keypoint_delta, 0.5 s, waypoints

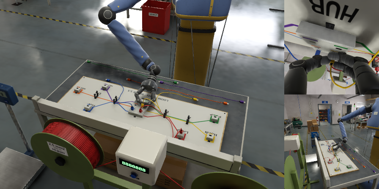R 0 1117 1225, -33 47 -82, 94 17 -28, 0, tips 0 -14 161, 15 -1 157, -15 16 162. Base. Camera 1184, 0 64 76, 100 0 0

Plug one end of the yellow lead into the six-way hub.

R498484493508532518508531519t500513492i500498498m500482489 B500500500
